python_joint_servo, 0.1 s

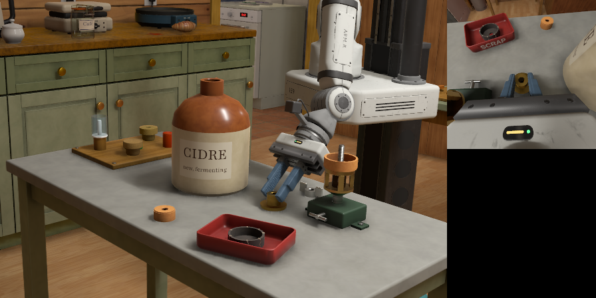R joints -55 57 100 -123 32 -27, 524 495 31, 71 24 -67, 33 -94 1, 26. Torso joints 487. Camera 1135 1544 455, -41 -87 -27, -91 42 3
arm.servo_j([-0.963, 0.989, 1.745, -2.153, 0.556, -0.466])
arm.gripper.move(0.026)
torso.move(0.487)

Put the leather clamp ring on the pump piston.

arm.servo_j([-0.965, 0.949, 1.761, -2.120, 0.545, -0.503])
arm.gripper.move(0.020)
